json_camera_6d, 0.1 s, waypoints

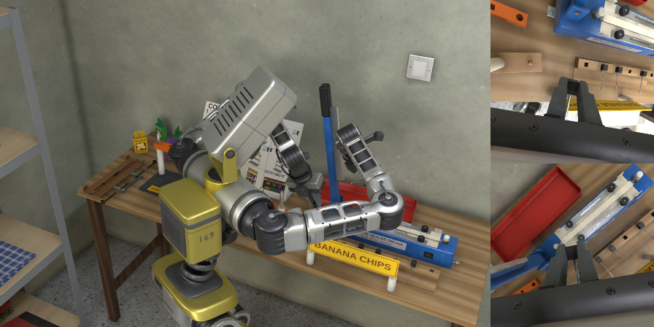R 389 40 1812, 41 57 71, 57 45 -69, 15. L 227 125 1832, 40 68 61, 82 2 -57, 15. Base. Camera 1294, 0 -84 -54
{"right": {"position": [0.389, 0.040, 1.812], "rotation": [0.715, -0.685, 0.141, 0.566, 0.448, -0.692], "gripper": 0.015}, "left": {"position": [0.227, 0.125, 1.832], "rotation": [0.402, -0.728, 0.555, 0.824, 0.023, -0.566], "gripper": 0.015}, "base": [0.000, 0.000, 0.000]}

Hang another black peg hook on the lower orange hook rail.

{"right": {"position": [0.389, 0.039, 1.813], "rotation": [0.713, -0.687, 0.143, 0.569, 0.447, -0.690], "gripper": 0.001}, "left": {"position": [0.226, 0.124, 1.833], "rotation": [0.402, -0.728, 0.555, 0.824, 0.023, -0.566], "gripper": 0.000}, "base": [-0.074, -0.005, 0.146]}
